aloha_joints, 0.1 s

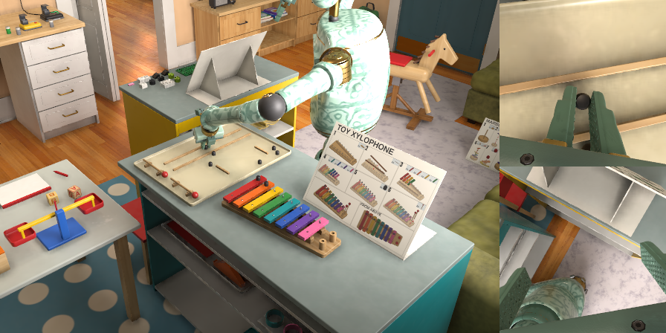R joints 58 127 -19 138 -84 85 -175, 327 -363 382, 41 -2 -91, -2 -100 1, 110. L joints 90 49 -106 83 -87 47 -53, 587 251 29, 22 -45 -86, -90 -43 0, 14. Torso joints 285. Base. Camera 258 2058 1127, 7 -83 -55, -100 -8 0
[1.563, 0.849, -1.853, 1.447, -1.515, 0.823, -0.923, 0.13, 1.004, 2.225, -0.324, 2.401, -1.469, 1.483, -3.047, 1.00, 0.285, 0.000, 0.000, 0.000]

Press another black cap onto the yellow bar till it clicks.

[1.638, 0.907, -1.856, 1.535, -1.548, 0.881, -0.885, 0.00, 1.009, 2.227, -0.327, 2.401, -1.468, 1.484, -3.047, 1.00, 0.285, 0.000, 0.000, 0.000]
